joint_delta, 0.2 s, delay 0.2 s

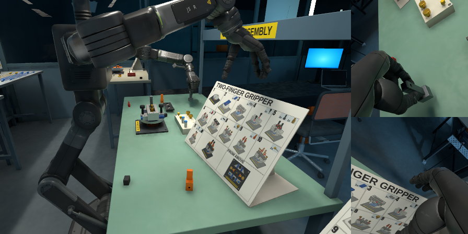R joints 100 71 -81 93 80 -74 23, 511 -419 329, 0 0 -100, 100 0 0, 96, tips 15 -12 123, 21 106 124, 4 106 125, -13 107 122, -28 104 102. L joints 79 44 -90 56 125 -69 -81, 552 292 101, 0 1 -100, -14 99 0, 1, tips 15 -36 124, 16 -59 125, 7 -45 63, -10 -42 56, -22 -41 51. Torso joints 375. Base. Camera 181 -995 429, 19 92 -35, 98 -20 0

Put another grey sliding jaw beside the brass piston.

R500501500501500500500500t500500500 L533511518541500437493499t501486495i502513495m500500500r500500500l501501500 B500500500
